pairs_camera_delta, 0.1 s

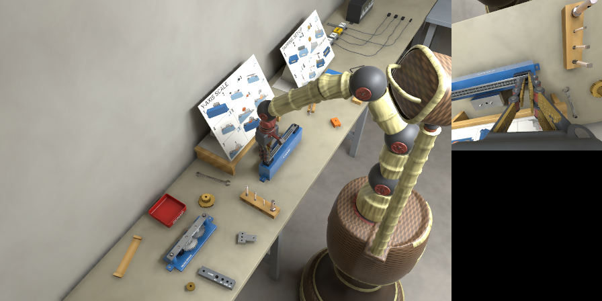R 176 29 1766, 6 65 75, -72 55 -43, 7. Base. Camera 1472, -7 -66 -75

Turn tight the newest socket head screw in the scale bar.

position x=+3 y=-1 z=+2 rotation rx=+2.0 ry=+19.8 rz=+23.1 grip=-7 | base forward=+0 left=+0 turn_left=+0.0
